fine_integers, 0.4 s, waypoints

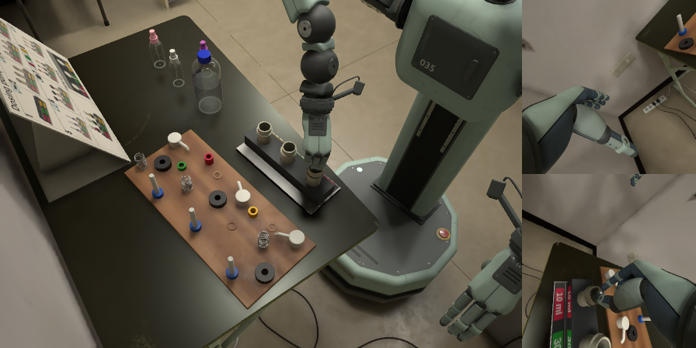R 400 -75 114, -1 1 -100, 71 70 0, 3, tips 13 27 104, 14 49 106, 6 37 59, -8 34 52. L 486 282 215, 0 0 -100, -100 0 0, 81, tips 13 10 103, 18 -89 104, 3 -89 105, -11 -90 102. Base. Camera 845 209 827, -39 -40 -83, -73 69 1
39975,-7498,11437,-12032,-28886,-8,295,1270,2746,10416,1400,4911,10585,573,3693,5942,-848,3382,5236,48634,28164,21548,22206,-22204,-7,8060,1261,1030,10332,1774,-8900,10427,338,-8949,10526,-1055,-9012,10209,0,0,0

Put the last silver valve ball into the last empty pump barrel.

40028,-7641,10835,-12050,-28872,2,10,1331,3022,10377,1432,4643,10515,571,3688,5973,-850,3384,5271,48628,28160,21553,22214,-22211,1,8060,1261,1030,10332,1774,-8900,10427,338,-8949,10526,-1055,-9013,10209,-13,18,-2
